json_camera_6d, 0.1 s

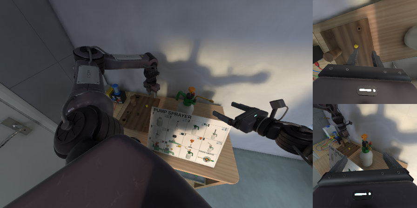R 311 23 469, -41 -37 83, 90 -33 29, 110. L -30 -70 800, 3 58 81, 83 44 -34, 42. Base. Head 48 48. Camera 713, 0 -67 -75
{"right": {"position": [0.311, 0.023, 0.469], "rotation": [-0.164, -0.868, -0.469, 0.898, -0.328, 0.294], "gripper": 0.110}, "left": {"position": [-0.030, -0.070, 0.800], "rotation": [0.561, -0.682, 0.469, 0.828, 0.444, -0.343], "gripper": 0.042}, "base": [0.000, 0.000, 0.000], "head": [0.843, 0.839]}

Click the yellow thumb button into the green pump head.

{"right": {"position": [0.311, 0.023, 0.470], "rotation": [-0.164, -0.868, -0.469, 0.897, -0.328, 0.295], "gripper": 0.110}, "left": {"position": [-0.063, -0.042, 0.842], "rotation": [0.494, -0.695, 0.522, 0.869, 0.383, -0.314], "gripper": 0.042}, "base": [0.000, 0.000, 0.000], "head": [0.840, 0.839]}
